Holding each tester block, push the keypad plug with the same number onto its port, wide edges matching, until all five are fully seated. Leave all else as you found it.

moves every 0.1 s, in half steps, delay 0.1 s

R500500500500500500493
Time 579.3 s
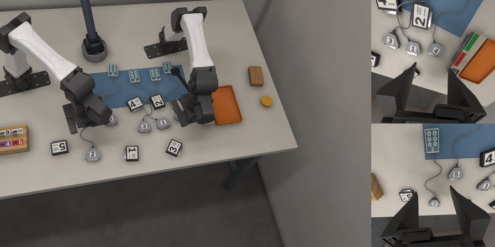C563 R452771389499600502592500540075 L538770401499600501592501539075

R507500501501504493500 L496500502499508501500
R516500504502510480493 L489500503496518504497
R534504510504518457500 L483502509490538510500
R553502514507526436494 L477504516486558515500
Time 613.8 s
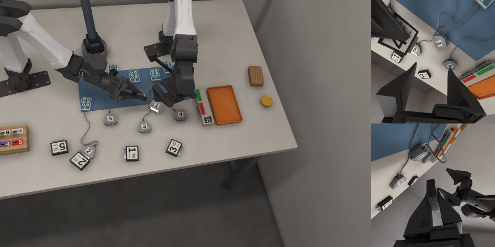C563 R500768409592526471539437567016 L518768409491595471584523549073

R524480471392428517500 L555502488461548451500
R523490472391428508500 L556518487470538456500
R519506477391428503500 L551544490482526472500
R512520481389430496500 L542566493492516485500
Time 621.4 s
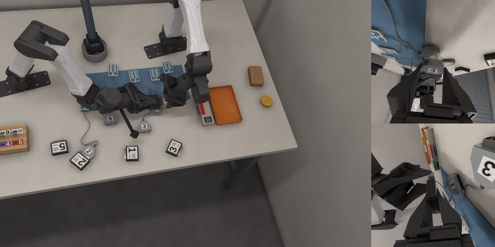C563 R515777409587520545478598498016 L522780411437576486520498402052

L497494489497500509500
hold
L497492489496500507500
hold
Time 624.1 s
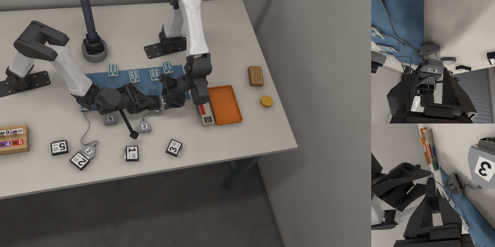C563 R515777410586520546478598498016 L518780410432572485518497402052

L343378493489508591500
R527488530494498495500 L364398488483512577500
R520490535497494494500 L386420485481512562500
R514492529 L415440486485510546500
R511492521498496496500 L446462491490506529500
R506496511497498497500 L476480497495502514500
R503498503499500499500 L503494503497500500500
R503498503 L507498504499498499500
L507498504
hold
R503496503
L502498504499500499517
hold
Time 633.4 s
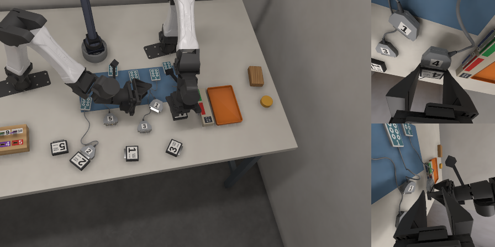C563 R508766417593533517531406514040 L535782403511593464595501530054

L523550481490460493500
L517562488
L511560494500492500500
L508548497
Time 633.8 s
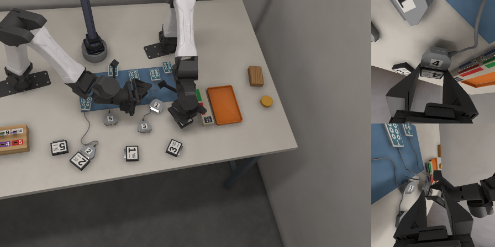C563 R508766417593533517531406514040 L539789399525590463583500556054

L507530498
L504518498500498500500
L503512500500498500511
hold
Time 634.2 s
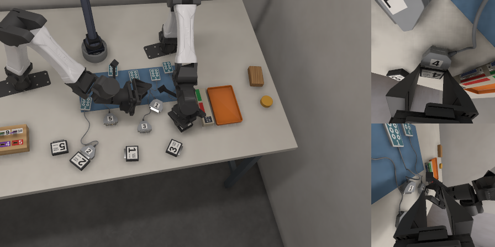C563 R508766417593533517531406514040 L540794398525589463583500556054

hold
hold
hold
hold
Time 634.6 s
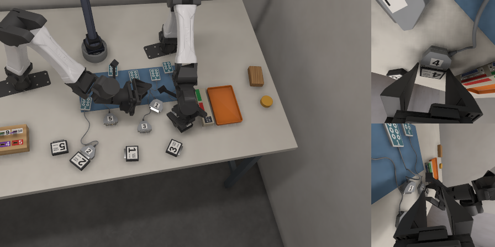C563 R508766417593533517531406514040 L540794397525589463583500556065

R480496484492506503506 L501486499500500500500
R462496465482512511512 L501460493497500500500
R428492436468522522500 L497432492497502500500
R400486413459528533507 L491412492497506500500
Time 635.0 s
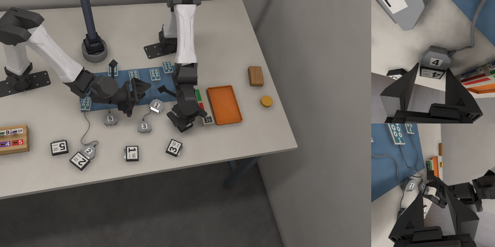C563 R506766415593534515532407516052 L540793398525589463583500556065

R380476397449530543500 L481416496504518501500
R371470392445528550506 L466434507514534502503
R366468389447522560500 L451454520526556502500
R361466391449518564506 L443470529534572504500
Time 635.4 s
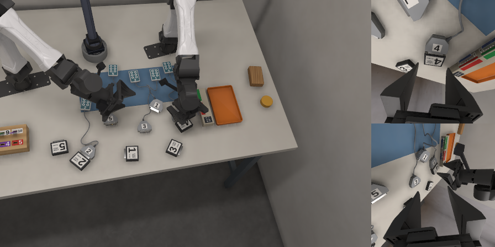C563 R488764399582555487556424533065 L537782398521591466587498549067

R359470391453512571500 L438482532538582506500
R362476396460506575500 L435492535539584508500
R370474404469502575500 L432494538537584510500
R385474415476498570500 L431498539536582511500
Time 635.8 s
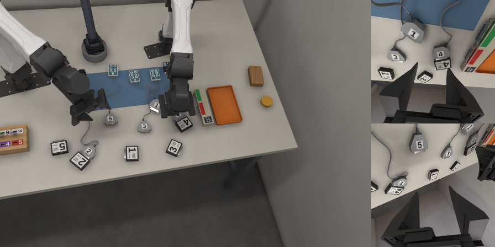C563 R464761381552577464583465543071 L527778404506597479600495506068

R410480435484498556500 L435516538530570512500
R439486457492498539500 L443536538523554510500
R468492476 L457546529513532507500
L468548525
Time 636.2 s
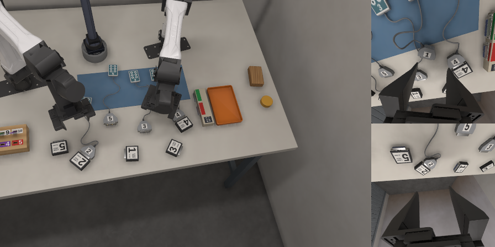C563 R448757370525586455589499546071 L517779410495600496594503465068

R495496490499500504500 L481540518
R497498492
hold
L495510506504500501500
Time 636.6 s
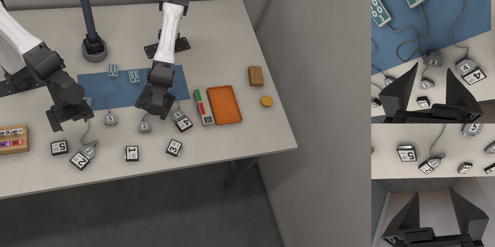C563 R447757369522587455588502547071 L513785413494600498591505459068

hold
hold
L494514503
L496524502501502501500
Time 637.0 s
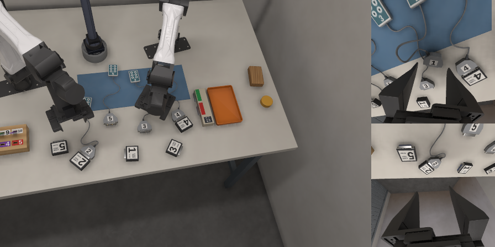C563 R447757369522587455588502547071 L513785413494600499591505459068

L496536502500502503500
L496546504
L495546506500502503500
L497538506
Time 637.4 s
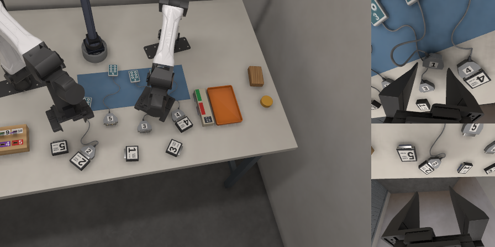C563 R447757369522587455588502547071 L513789412493600498591505459068

L497524506
hold
hold
hold
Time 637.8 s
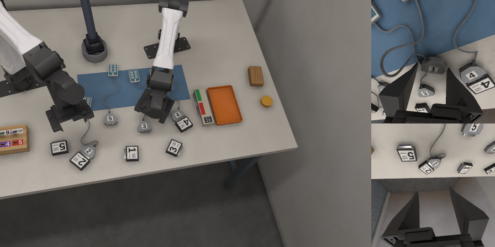C563 R447757369522587455588502547071 L513792413493600497591505459068

L497510506503502500460
L497510506503502500460
L497510506503502500460
L497510506501502501490
L497510506501502501490
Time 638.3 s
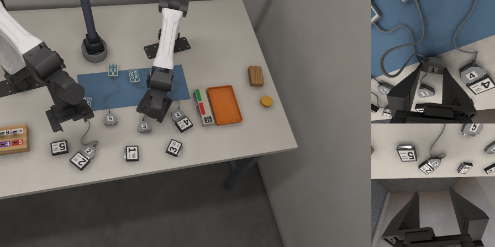C563 R447757369522587455588502547071 L513793413493600497591505459052

L497510506503502500490
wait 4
L501488496500500500500
L505468486496494499500
L508456477491484497500
L510454466486470495500
L514466461480448492500
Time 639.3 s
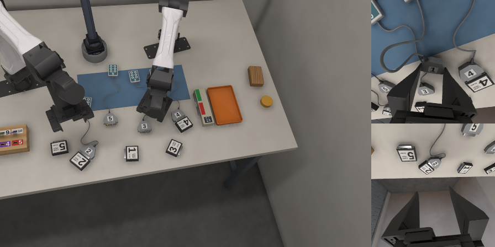C563 R447757369522587455588502547071 L513790412494600497592504462052

L518478460473430491500
L518486457467418491500
L520490455463414493500
L521500462465416497500
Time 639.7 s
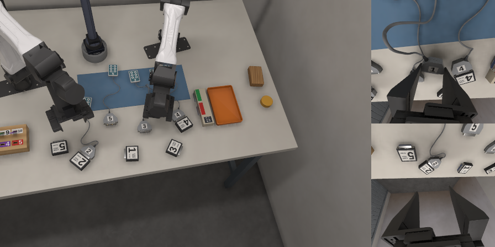C563 R447757369522587455588502547071 L515787406502599484600497495052

L520510467467424500500
L519526474476442500500
L513538480484462499500
L509536487492480500500
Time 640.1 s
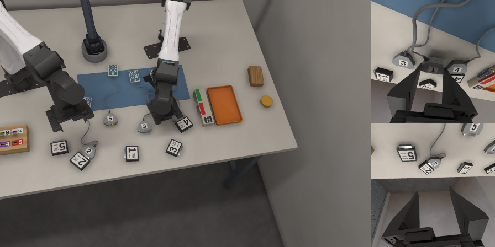C563 R447757369522587455588502547071 L518789400514594470592499539052

L507532493
hold
L507518504501496499512
hold
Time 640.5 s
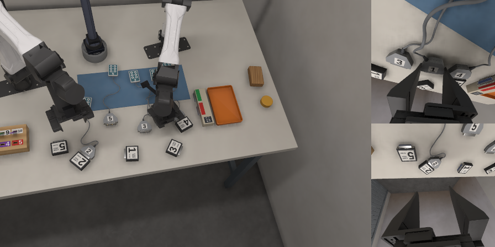C563 R447757369522587455588502547071 L519793398516593467589501546052

hold
hold
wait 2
R494498503499506501491 L501484499500498500500
R493500510497512500500 L500460494497498500500
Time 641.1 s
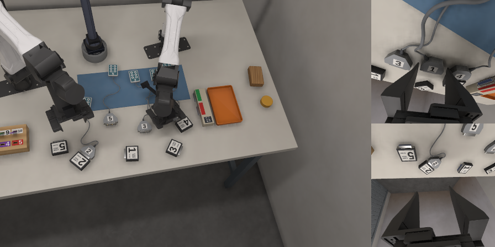C563 R447757369522587455588502547071 L519793398516593467589501546064

R490500510496516499500 L497440489496494504500
R490500510496516499500 L493428478495486512503
L480438463499472521500
L468456449505454530500
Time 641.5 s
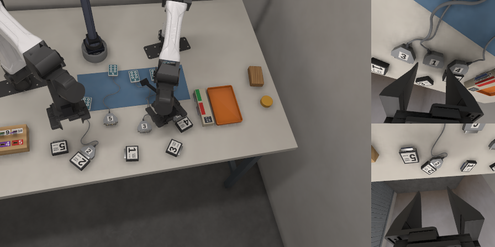C563 R446757370519586452592502539062 L518786397514594469587504550067

L455478439511438538500
L448494435519426542504
L447496434523420543500
L448494430524418542500
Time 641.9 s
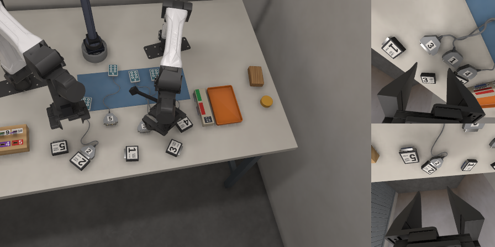C563 R446757370518586452592502539062 L510781387503597477562516577071

L442490430525418537500
L438490434528422534500
L444500440527432527500
L450514448523446522500
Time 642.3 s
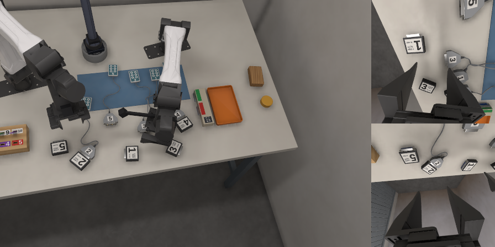C563 R446757370518586452592502539062 L501779375489599489517513598071

L456526456517466513500
L460532460512480508500
L466534463
L470534467
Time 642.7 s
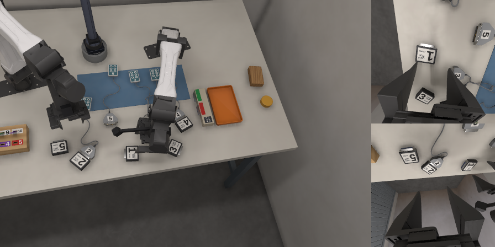C563 R446757370518586452592502539062 L494783368484599495496505600071

L479528475503498503500
L482520484
L488514492
hold
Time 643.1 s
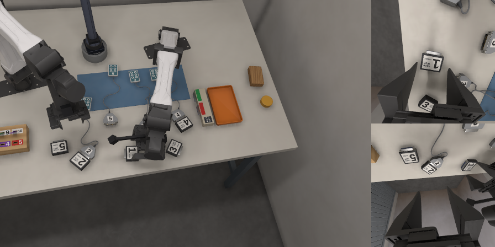C563 R446757370518586452592502539062 L492786363483598495494504600071

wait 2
L494514503503500500500
L496524502
L496544502504500498500
L494560503
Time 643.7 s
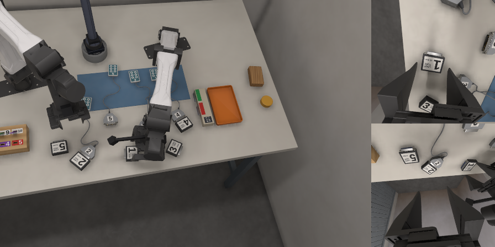C563 R446757370518586452592502539062 L492787363483598494494505600071

L495560506
L497550506504498498500
L497536506
hold
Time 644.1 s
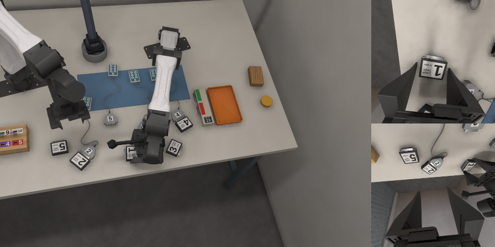C563 R446757370518586452592502539062 L491794363484599495494504600071

L497516503503500497460
L497516503503500497460
L497516506504500498460
L499516504504500498490
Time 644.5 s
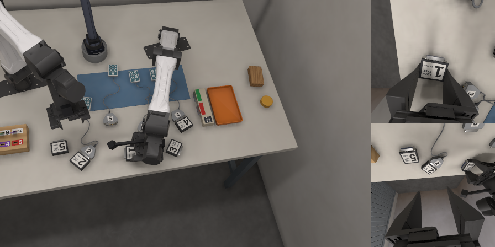C563 R446757370518586452592502539062 L491795363484599495494504600054

L499516504504500498490
L499516504504500498490
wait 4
L506486500499500499500
L513458498494500500500
L513432504494500503500
R502500504 L516410506493500505500
R521502506499502499500 L525402515485496510500
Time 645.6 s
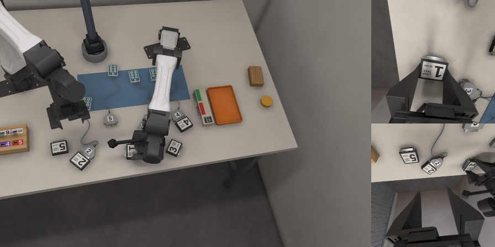C563 R446757370518586452592502539062 L492792364484599497494502600054

R547508511 L532410527477494516500
R586518525500500497500 L540428548470492521500
R619528539 L545450563465492523500
R644536554501500499500 L553464581454492523500
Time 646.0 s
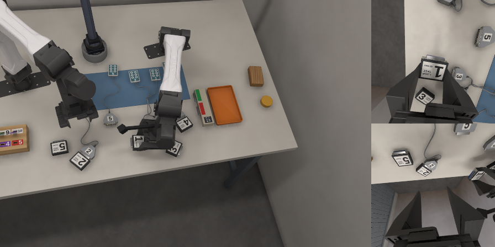C563 R454759373519586452592501538062 L498779369476596484490514598054

R652540562 L562470598446492523500
R657542563 L574466615434492518500
R654546563 L580456620424492511500
R652550562 L584454624419494499500
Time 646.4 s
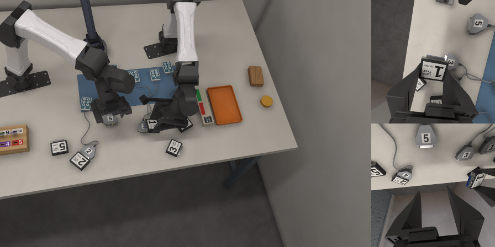C563 R479765383520586453592500538062 L511774384468582453481543588054

R650552562 L587456624417496489500
R640554561497500503500 L588460625421496476500
R630558560 L588462625424496465500
R608566554497498503500 L580464620432496456500
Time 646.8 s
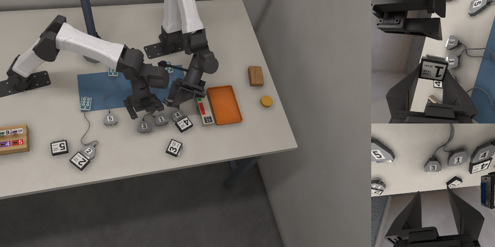C563 R505773392520585452592500538062 L527766405476554419483580558054

R589572545 L571468609440496453500
R562570533499500501500 L550478584458496463500
R542560522497500500500 L533486558472496474500
R522540512 L517492532
